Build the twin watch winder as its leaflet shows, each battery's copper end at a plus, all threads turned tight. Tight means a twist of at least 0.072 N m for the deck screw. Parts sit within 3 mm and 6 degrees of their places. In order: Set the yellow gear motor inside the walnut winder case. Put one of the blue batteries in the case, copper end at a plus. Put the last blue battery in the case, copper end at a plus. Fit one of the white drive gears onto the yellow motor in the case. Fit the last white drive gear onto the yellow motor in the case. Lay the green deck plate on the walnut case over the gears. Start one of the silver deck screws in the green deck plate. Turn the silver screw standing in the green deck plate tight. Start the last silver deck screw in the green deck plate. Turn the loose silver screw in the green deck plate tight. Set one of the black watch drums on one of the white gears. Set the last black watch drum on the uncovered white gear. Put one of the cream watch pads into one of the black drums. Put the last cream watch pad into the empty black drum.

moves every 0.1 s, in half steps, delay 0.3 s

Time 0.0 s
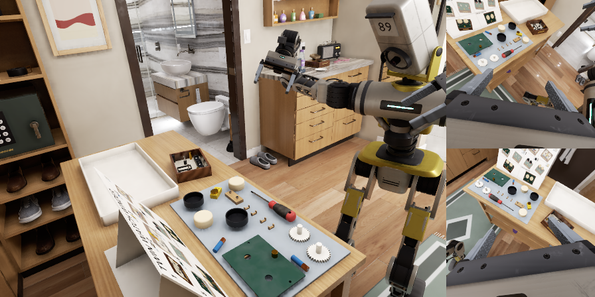C525 R535563505457568440410467527110e572576588 L603562412431564533535490593110e681583374

hold
B500500498
B500500493
B500500485
B500500478
R499500502 B500500471
B500500464
L499500502 B500500457
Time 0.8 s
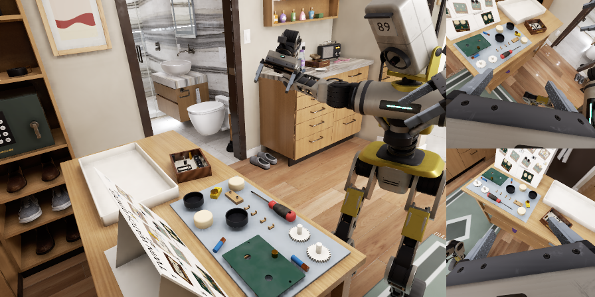C525 R535563509455568441410467530110e574576590 L600562414432564535538490592110e678583373

B500500451
B500500446
B500500440
L498500500 B500500435
R502500502 B500500431
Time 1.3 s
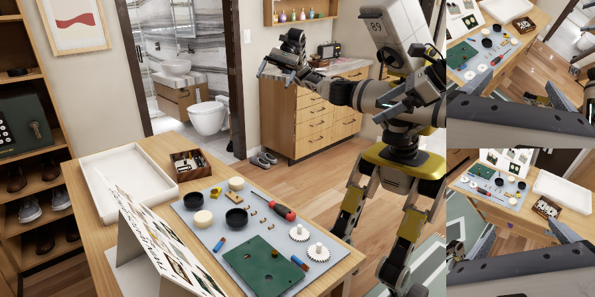C525 R540563530446568450417467546110e594576603 L586562425440564547554490583110e655583371

B500500427
B500500424
B500500421
B500500420
B500500418
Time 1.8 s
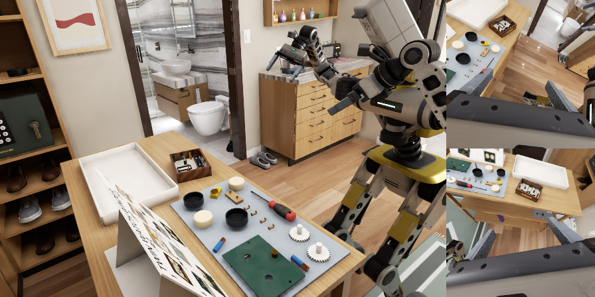C525 R552563557435567465431467564110e619576613 L572562443453564560573490568110e629583373

B500500417
B500500417
B500500418
B500500420
B500500422
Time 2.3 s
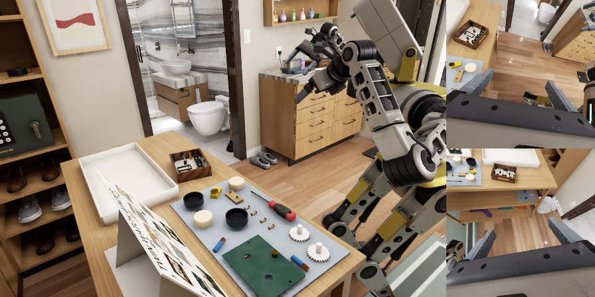C525 R580563587427567489457467584110e665576618 L559562474476564573591490539110e586583391

B500500424
B500500427
B500500431
B500500436
B500500440
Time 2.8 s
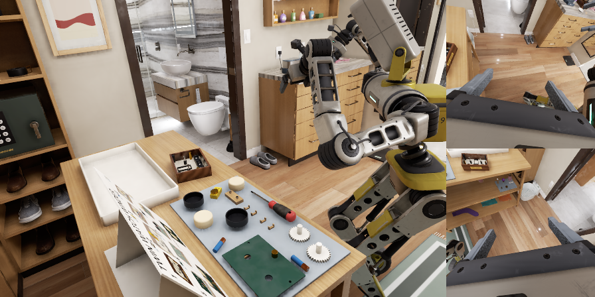C525 R608563604427567509481467593110e695576611 L557562500496564576599490513110e564583410

B500500445
B500500452
R497500500 B500500458
B500500464
L501500498 B500500471
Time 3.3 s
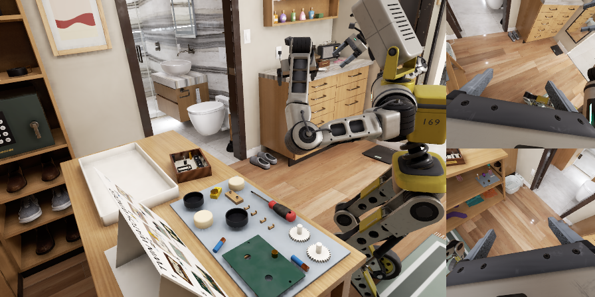C525 R636563612431567527504467594110e725576596 L562562523515564575599490489110e544583438

B500500478
B500500485
R498500499 L498500499 B500500493
B502500499
B509500500
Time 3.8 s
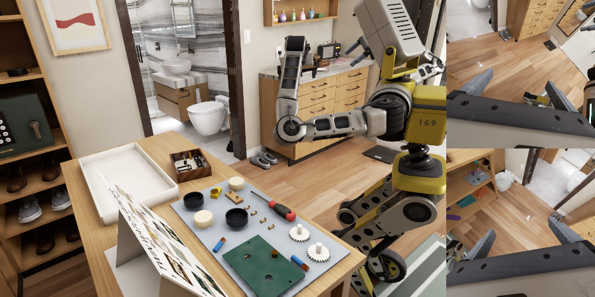C525 R648563613434567533514467593110e734576589 L566562532522564573597490479110e539583448

B519500500
B528500500
B536500500
B544500500
B550500500
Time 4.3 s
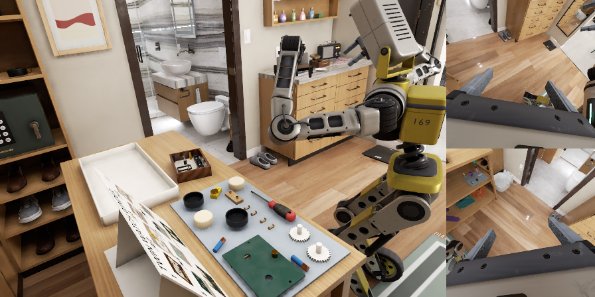C525 R644563616434567534514467593110e732576590 L561562535523564573597490478110e535583452

B556500500
B561500499
B565500499
B567500500
B568500500
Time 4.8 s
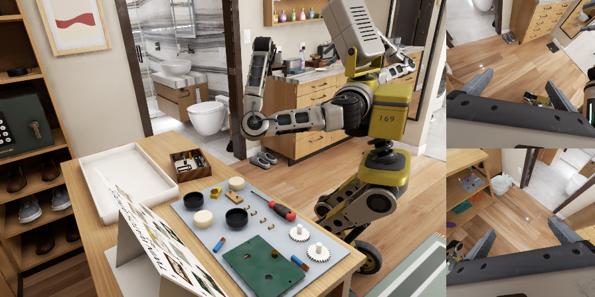C525 R618563632434567534514467593110e705576607 L535562552523564573597490478110e509583469

B568500500
B567500500
B565500500
B561500500
B556500500
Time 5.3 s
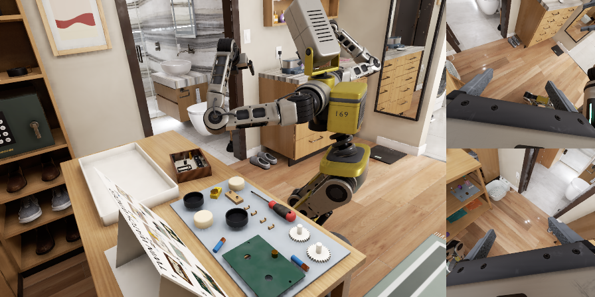C525 R590563651434568534514467593110e680576623 L507562570523564573597490478110e483583485

B550500500
B543500500
B536500500
B528500500
B519500500
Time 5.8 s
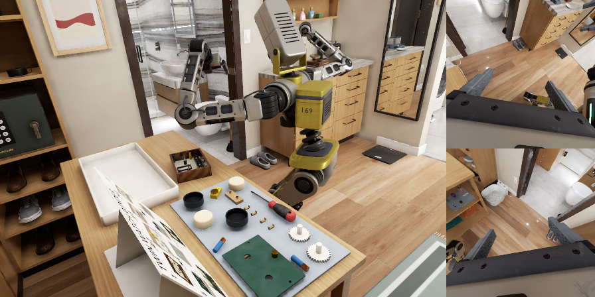C525 R563563667435568534514467593110e652576641 L480562587523564573597490478110e456583503

B510500500
B503500502
B500500508
B499500518
B500500528
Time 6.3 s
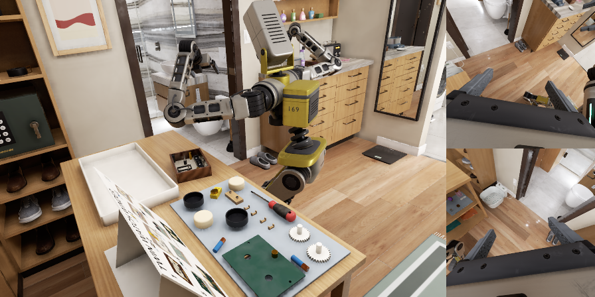C525 R554563674435568534514467593110e641576648 L471562593523564573597490478110e444583510

L499500497 B500500537
R497500501 B501500545
B501500553
B500500560
B500500566
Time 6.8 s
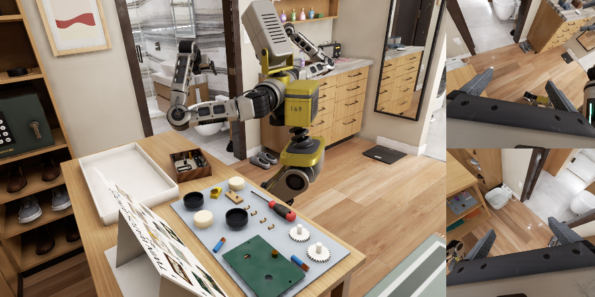C525 R542563672431568527505467594110e633576655 L468562584516564575599490488110e448583501

B500500571
R499500499 B500500575
L499500499 B500500578
B500500579
B500500580
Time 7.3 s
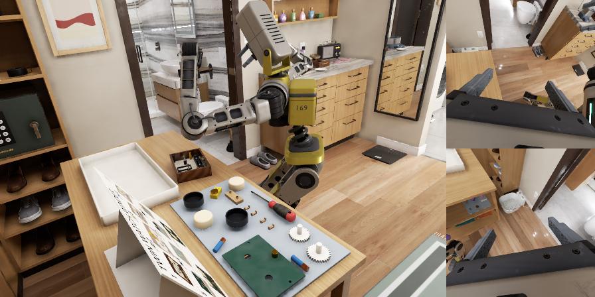C525 R513563665427568509482467593110e607576669 L463562560497564576599490513110e464583476

B500500579
R500500500 B500500577
B500500574
B500500570
B500500565
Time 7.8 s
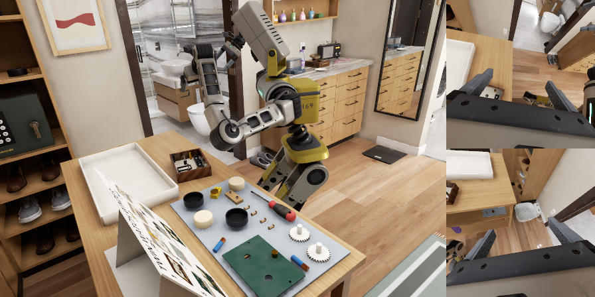C525 R479563643428568485452467581110e563576679 L466562528472564571589490544110e498583447

B500500559
R500500502 L500500502 B500500552
B500500544
B500500536
B500500527
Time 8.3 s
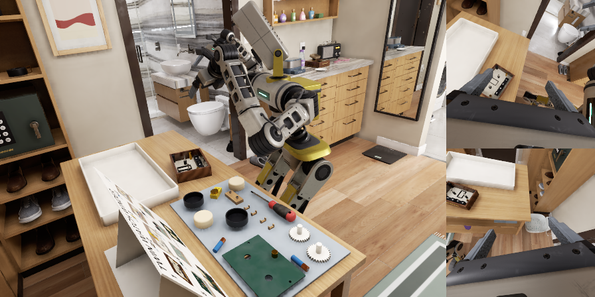C525 R462563623433568469435467569110e537576677 L474562508457564563577490563110e521583437

B500500517
R502500502 L498500502 B500500507
hold
hold
hold
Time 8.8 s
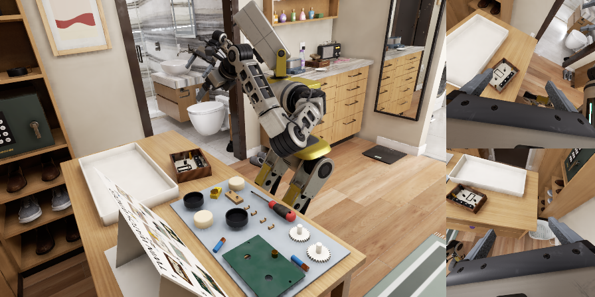C525 R455563613437568462428467562110e522576673 L480562500450564558570490571110e536583433

hold
E505501
E524503
E555507
E589512
E617516
E632519
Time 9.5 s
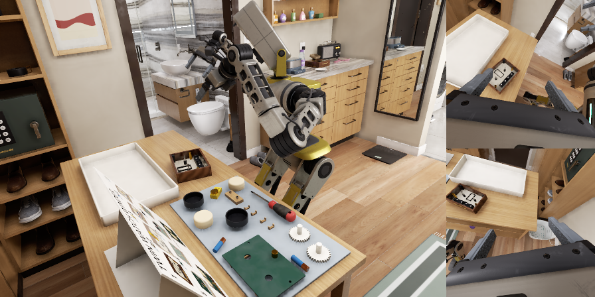C525 R455563613437568462428467562110e523576673 L479562500450564558570490571110e535583433

E634519
E620517
E594513
E558508
hold
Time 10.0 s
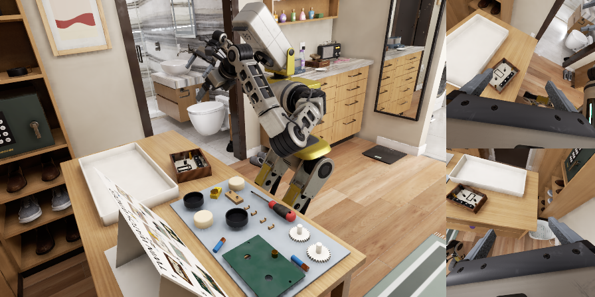C525 R455563613437568462428467562110e523576673 L479562500450564558570490571110e535583433

hold
hold
hold
hold
hold
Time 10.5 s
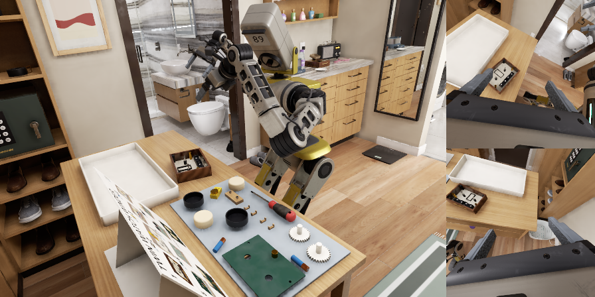C525 R455563613437568462428467562110e523576673 L479562500450564558570490571110e535583433

L491524492490512497500
L482550484481526495500
L478570474475538494500
L477582464472546494500
L480590458475550494500e492516506
L485594451479552493500e511504494
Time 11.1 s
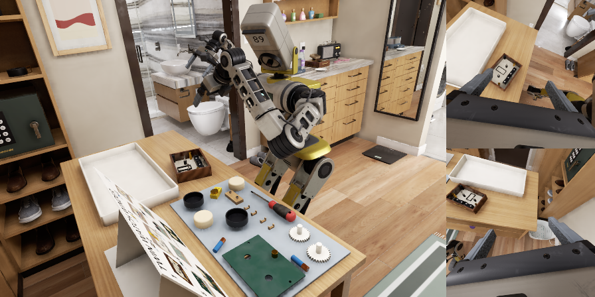C525 R455563613437568462428467562110e523576673 L477569498460571558579495562110e534585434

L493594442485554494500e517494489
L500594434491554495500e515494491
L507594428498554497500e520500490
L515588425502552499475e518500491
L519574430504544502500e514496492
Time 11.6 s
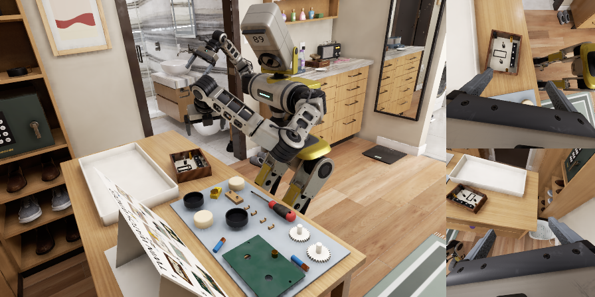C525 R455563613437568462428467562110e522576673 L473595484493583555598497517110e534587434

L520560438507536502460e512496493
L520550444508530504460e515496493
L519544452506524505473e511498494
L512546470502514503500e510508497
L505546486501506502500
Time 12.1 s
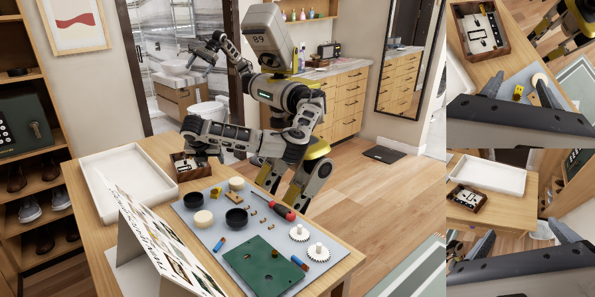C525 R455563613437568462428467562110e523576673 L477616465516581557597497476053e538587432

L502530496
hold
L500500500
hold
hold
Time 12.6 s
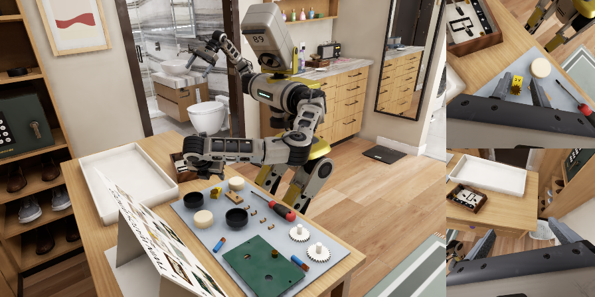C525 R455563613437568462428467562110e523576673 L480626460520579557594500467041e540589431

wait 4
L500524503500500500494
L499546506500502500493
L499554506
L500546503
L501536502
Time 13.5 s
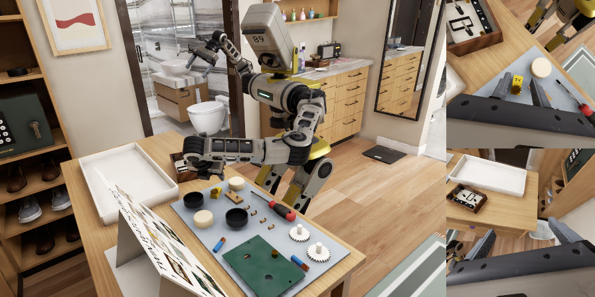C525 R455563613437568462428467562110e523576673 L480629460520580557594500467034e540591432

L500524500
L500512500
hold
L500500500
L500500500500500500466
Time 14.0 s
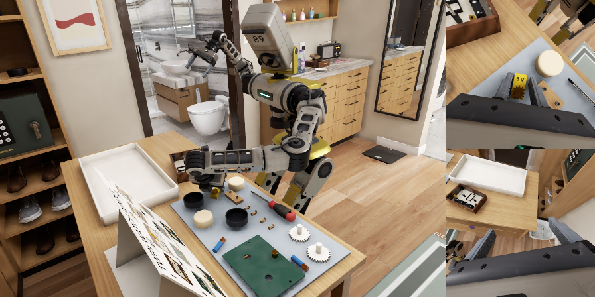C525 R455563613437568462428467562110e523576673 L480639461520580557594500466034e541595432

hold
hold
hold
hold
hold
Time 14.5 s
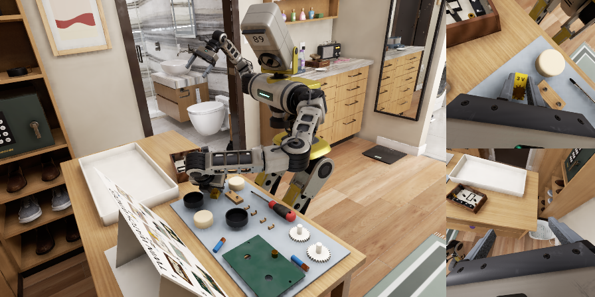C525 R455563613437568462428467562110e523576673 L480639461520580557594500466025e541595433

L500472500
L498446501500498500500
L490436513500486500500
L480444526502472499500
L466466541500452500500
L456486554500436500500
L453498560502428499500
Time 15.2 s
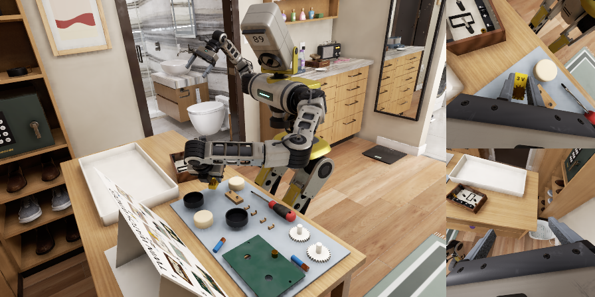C525 R455563613437568462428467562110e523576673 L477627464514580559597500476025e541591431

L450500559501426502500e521498491
L449502558501424502500e517492492
L450500557501426502500
L453500554500428500500
L455500553500428500500
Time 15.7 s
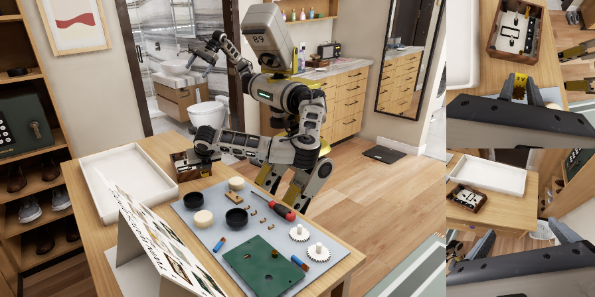C525 R455563613437568462428467562110e522576673 L464625479476580555591500541025e547590429

L455502553501428502500
L455500550501428502500
L457500549500428500500
L458500550500426500500
L458500550500424500500
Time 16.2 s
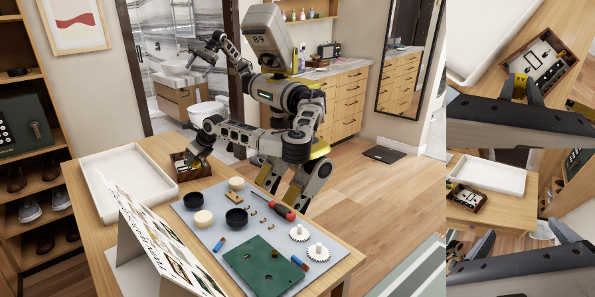C525 R455563613437568462428467562110e522576673 L453626492448580531551500586025e541588431

L461500548500426500500
L471508541500438503500
L481518530500454503500
L490516516500474500500
hold
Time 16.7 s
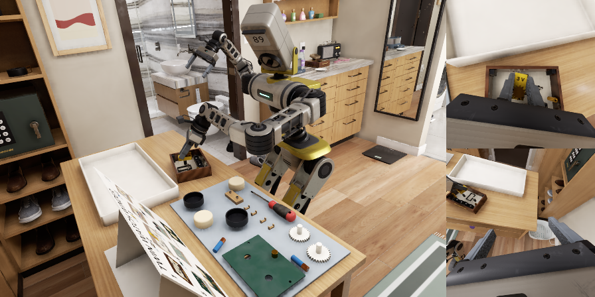C525 R455563613437568462428467562110e522576673 L442626506440580491486500599025e517588448

hold
hold
hold
hold
hold
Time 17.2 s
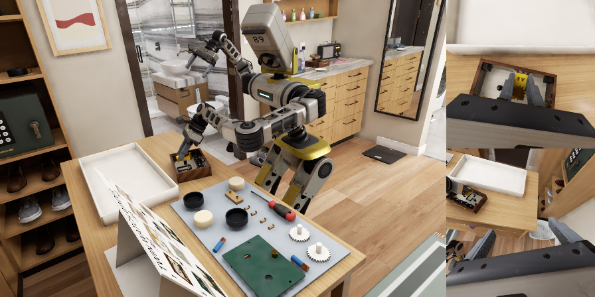C525 R455563613437568462428467562110e522576673 L440628509442579481470500595025e510589458

L499512498493500491500
L499524496485500484500
L499532498489500489500
L500536500
L500534500
L500526500
L498514501
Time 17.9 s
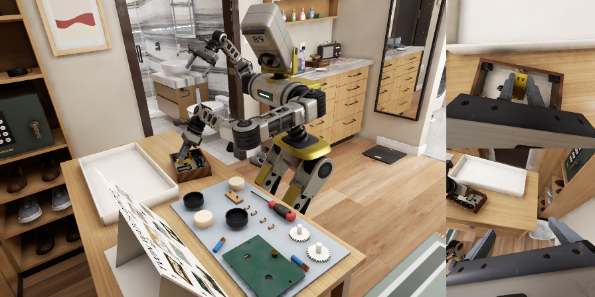C525 R455563613437568462428467562110e522576673 L440634509448582476470509595025e508590462

L497504502
L497502502505500503500
L498504501509500508500
L502506499511500511500
L503508498511500511500
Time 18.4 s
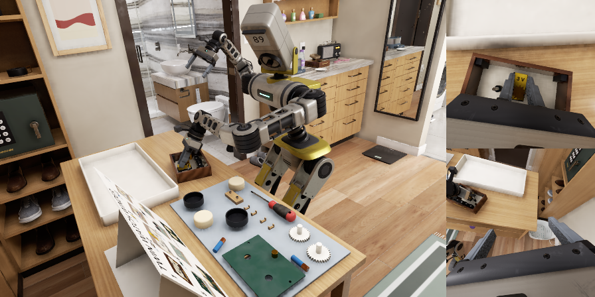C525 R455563613437568462428467562110e522576673 L440638509448582475470510595025e508592462

hold
hold
hold
L500502500500500500511
L500500500
